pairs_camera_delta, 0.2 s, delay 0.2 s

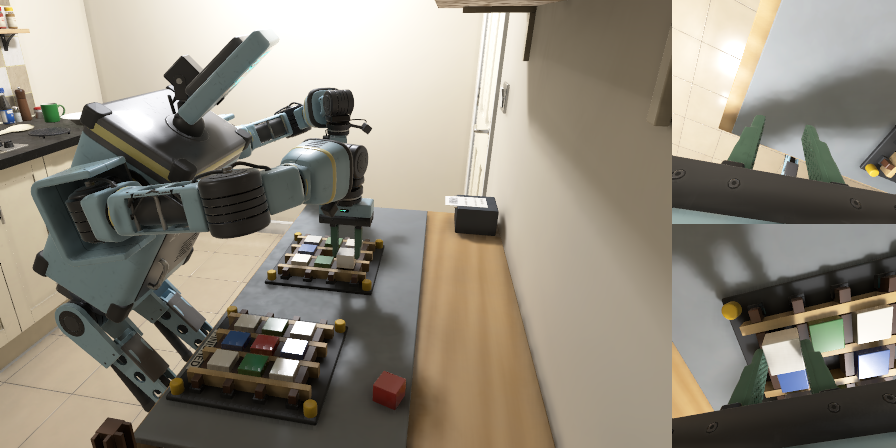R 23 61 1045, 1 92 40, -98 -8 20, 38. L 7 -148 1396, 0 92 39, 0 39 -92, 43. Base. Camera 1406, 0 -92 -39

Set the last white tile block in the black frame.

R: position x=+0 y=+10 z=+4 rotation rx=+0.0 ry=+0.1 rz=+0.1 grip=-38 | base forward=+0 left=+0 turn_left=+0.0
